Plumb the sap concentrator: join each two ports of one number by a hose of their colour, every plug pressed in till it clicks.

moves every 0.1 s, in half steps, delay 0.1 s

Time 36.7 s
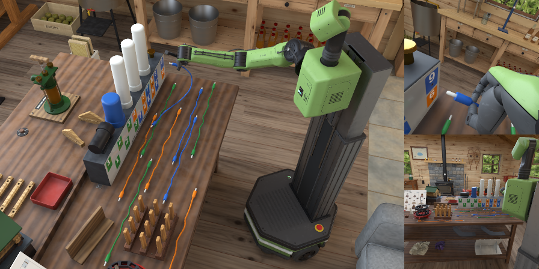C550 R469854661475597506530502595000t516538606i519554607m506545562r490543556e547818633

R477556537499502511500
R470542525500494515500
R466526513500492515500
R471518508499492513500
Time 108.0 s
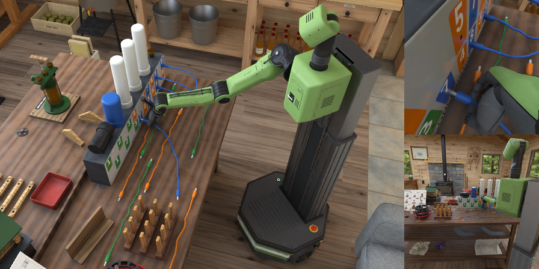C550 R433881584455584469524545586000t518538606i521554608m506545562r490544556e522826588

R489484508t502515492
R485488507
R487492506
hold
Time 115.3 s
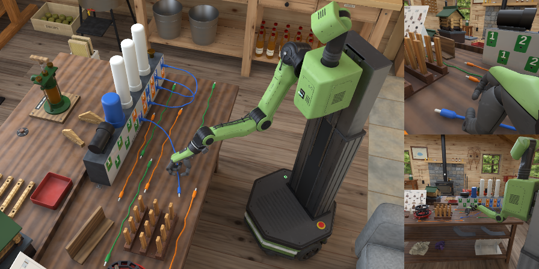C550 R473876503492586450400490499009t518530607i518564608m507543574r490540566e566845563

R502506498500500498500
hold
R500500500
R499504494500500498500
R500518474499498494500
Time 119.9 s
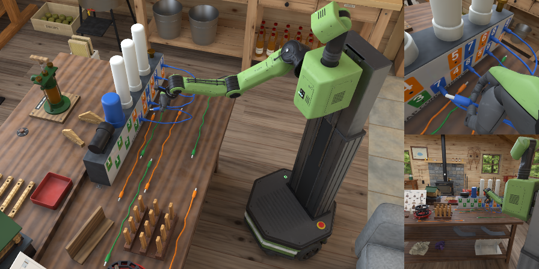C550 R449856588470590467491531595000t517536606i520554608m507545562r490543555e535827597

R501516603504554497500t501512494i501490494
R496524590502542502500t502512494i502489494
R492530572503528504500t501508496i501493496
R488534549503514506500t502509496i502492496
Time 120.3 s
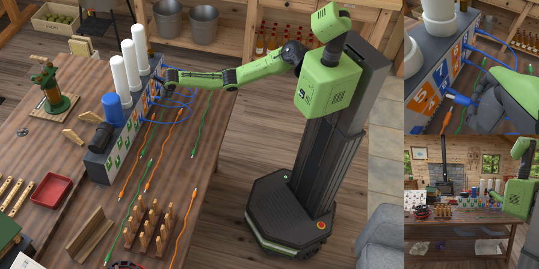C550 R447860609462590481525530592000t517536606i519554608m507545562r490543555e532822604

R487532531501504508500t501508496i501493496
R490522514
hold
R498500500
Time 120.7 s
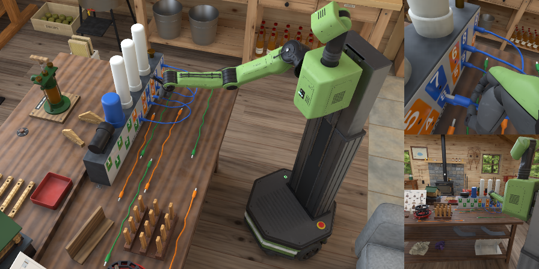C550 R445865613458589482526530592000t517536606i519554608m507545562r490543555e532822606

hold
hold
R499494504
R496484513502500500500
R492484513
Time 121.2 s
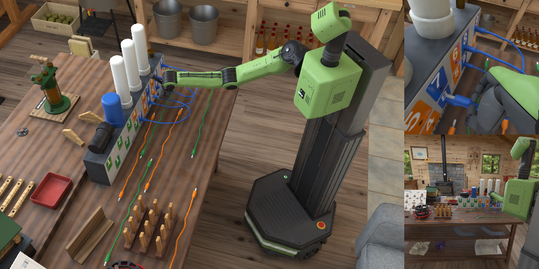C550 R445863614458589482525530592000t517536606i519554608m507545562r490543555e532821606

R487492510500500500500
R487498506498500500500
R487498504
R488494500498500502500
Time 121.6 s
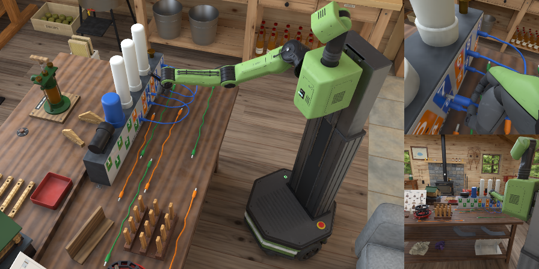C550 R442862616458589482525531592000t517536606i519554608m507545562r490543555e530818605

R487488496498500502500
R488488498498500500500
R484494503498500500500t502510495i502491495
R484498503t502511494i502489494
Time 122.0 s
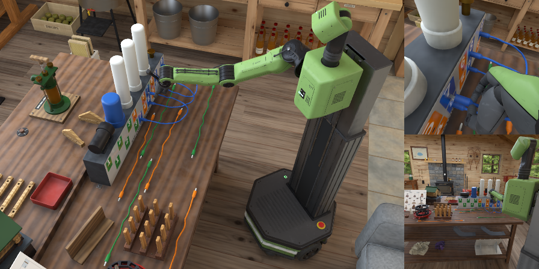C550 R440861615458588480525532591000t517536606i519554608m507545562r490543555e528817605

Rt502513493i502488492
Rt502515492i501486491
Rt502516491i502485490
Rt503516491
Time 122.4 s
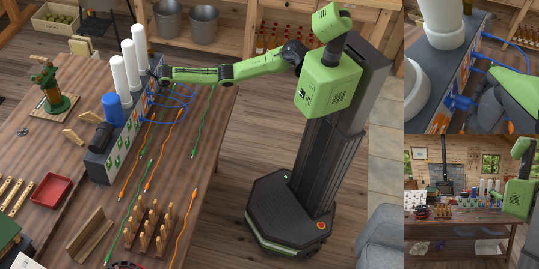C550 R439861615458588480525533591000t517537606i519554608m507545562r490543555e527815604

hold
R492498503500500500500
R486496502498500502500
R482498501
R480500499496498503500
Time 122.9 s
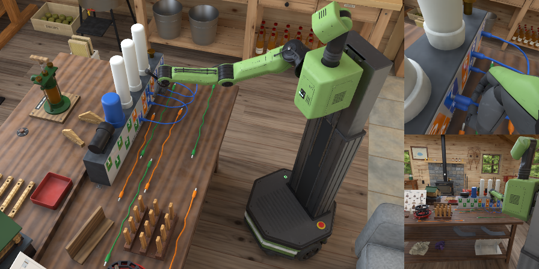C550 R439861615457588479525534591000t517537606i519555608m507545562r490543555e527815604

R478502504
R479502507
R487500506
R487496504
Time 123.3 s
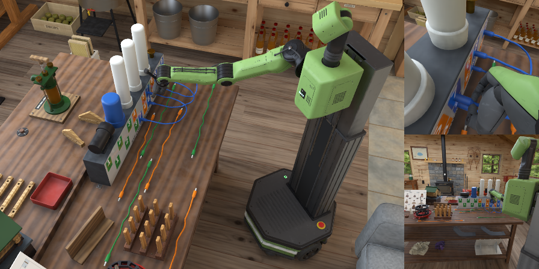C550 R438861615457588478525535590000t516537606i519555608m507545562r490543555e526813603

hold
hold
R494494503t503514492i503485491r500500501
R502492502504500499500t502508496i501492495m500499504r500499503
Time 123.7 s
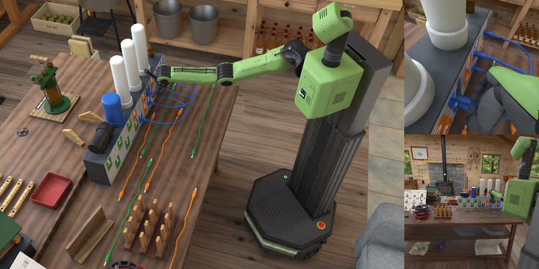C550 R438861615457588478525535590000t516537606i519555608m507545562r490543555e526813603

R506494501t502499499i500503498m500498507r500499505
R510496498t501493502i499509500m500499507r500496508
R512496498502498500500t501492502i499510500r500498507
R512494498502498500500t500493501m500500502r500499506
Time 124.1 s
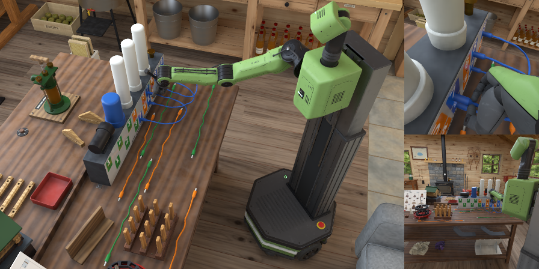C550 R439860615457588480525533591006t518532607i518562607m507544570r490539563e528816604

R509486503502500500500t500497499i500503500m500500505
R509474505504500497500t500500499
R518450501503500495500i500499500
R527432490505496491500
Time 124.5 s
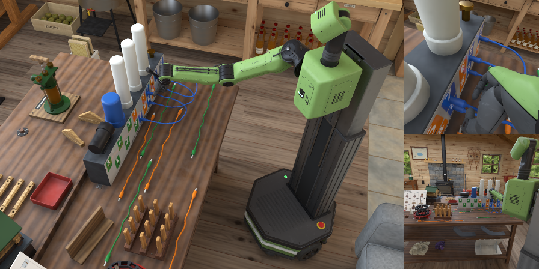C550 R442855616459589482525530592010t518529606i518565608m507544574r490540566e529816606

R528436475509478492500
R524458462511458494500
R521482456513448496500
R519494456513448496500
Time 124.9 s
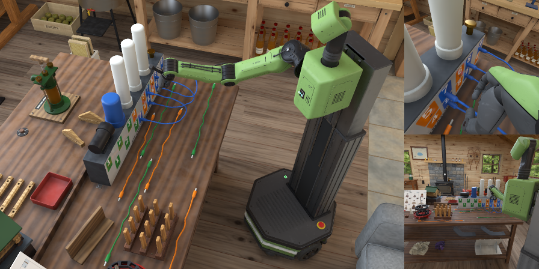C550 R447846610466592480508524597010t518530606i518564608m507544574r490540566e530818608

R521504456514448498500
R521510454514448498500
R523516454515448495500
R525518455515448493500
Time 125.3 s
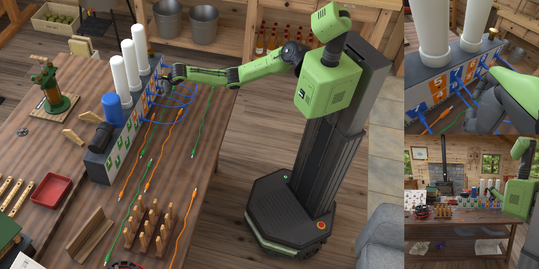C550 R452847602475595479473514595010t518530606i518564608m507544574r490540566e536824609

R529520457517448491500
R531522456517450491500
R535524456515450491500
R536526458513456492500
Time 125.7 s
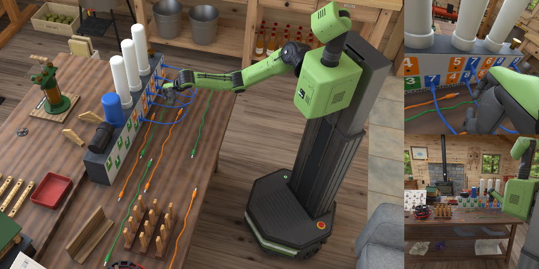C550 R459852592489598485437505578010t518530606i518564608m507544574r490540566e543832609

R524516472509472494500
hold
hold
hold
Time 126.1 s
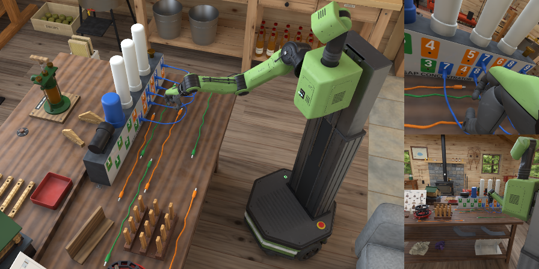C550 R463854589493599488428504569010t518530606i518564608m507544574r490540566e546834608

B501500501
B509500511
B522501527
R495504495500500498500 B533501539
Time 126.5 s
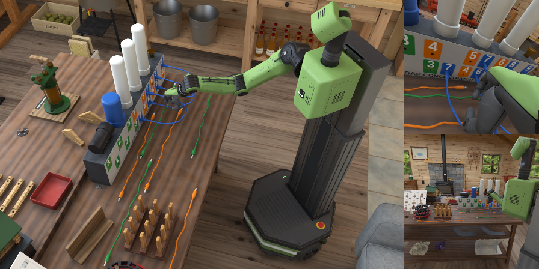C550 R461853586493599487427504568010t518530606i518564608m507544574r490540566e544834607

B532501537
B520500522
hold
R513490511
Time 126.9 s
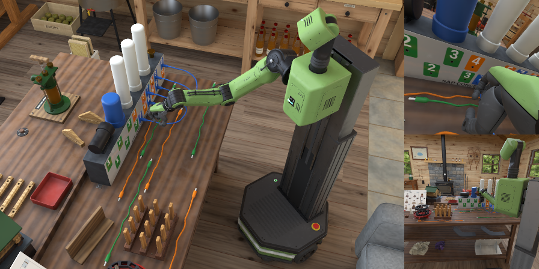C550 R447855563496599487421505561010t518530606i518564608m507544574r490540566e529834592

hold
hold
hold
R498502498500500500500
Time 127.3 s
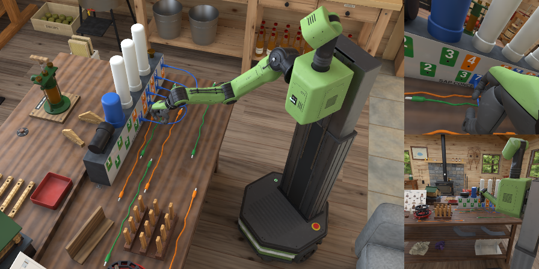C550 R449854566495599487422505562010t518530606i518564608m507544574r490540566e530834593

hold
R502498502
hold
hold
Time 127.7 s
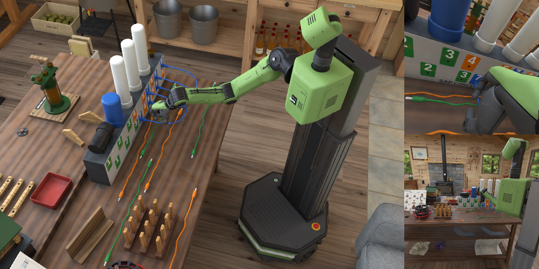C550 R449854566495599487422504562010t518530606i518564608m507544574r490540566e530834593

R477508487500490504500
R454518475500478508500
R437530460503466510500
R433540452505460512500
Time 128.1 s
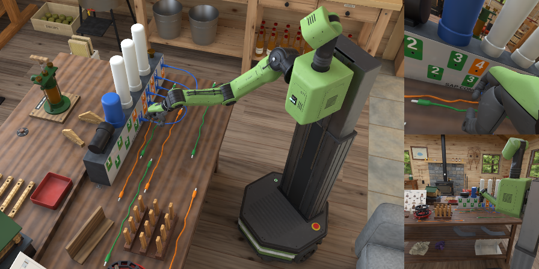C550 R441857561493599486414501551009t518530606i518564608m507544574r490540566e528833589

R441550453505460512500
R453556459505466512500
R470554470502476506500
R483550479500486502500
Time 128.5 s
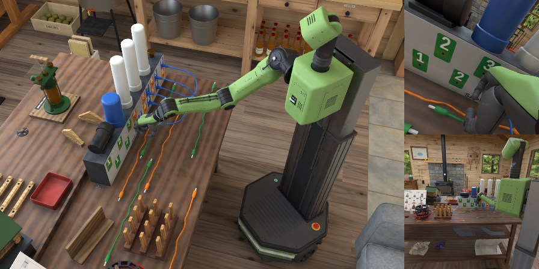C550 R432867554490599487405494530009t518530606i518564608m507544574r490540566e527833584

R491544488
R496534494498500498500
R498518498
R500506500
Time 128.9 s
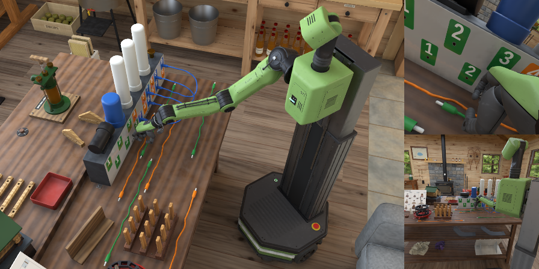C550 R430875551492599486404496527009t518530606i518564608m507544574r490540566e526833580

R500502500500500500500
hold
hold
R495512478496498500500
R490526459492496500500
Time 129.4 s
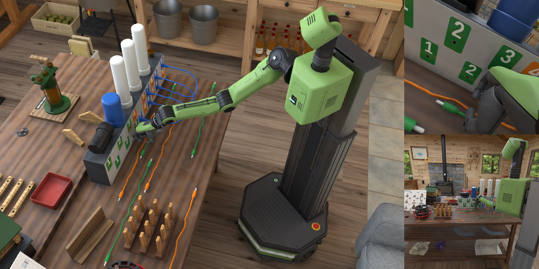C550 R430876551492599486404496527009t518530606i518564608m507544574r490540566e526833579

R489534457492496498500
R492534468494498498500
R497532484
R500526494498500498500
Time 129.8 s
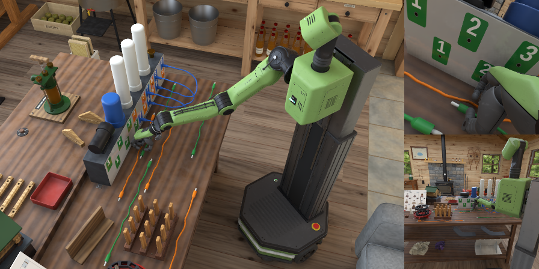C550 R428882544493598481403498525009t518530606i518564608m507544574r490540566e525831574

R508516498500500498500
R516506495502498496500
R520504495
R514504495
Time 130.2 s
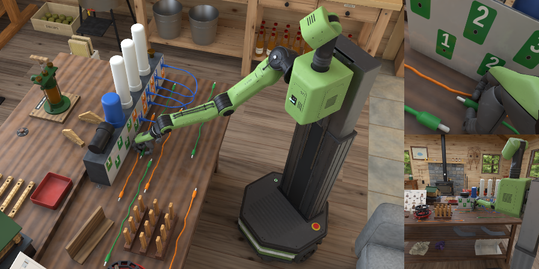C550 R429886543495598481403500524009t518530606i518564608m507544574r490540566e525832573

R508506498500500498500
hold
hold
hold
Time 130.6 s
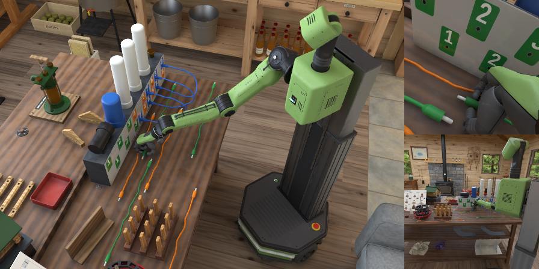C550 R431886542496598481403501524009t518530606i518564608m507544574r490540566e526833573

hold
R499498510502500500500t500501500i500498500
R495498520504502500500t500502499i500498499
R497502524t500507497i501494497m500500498r500500498
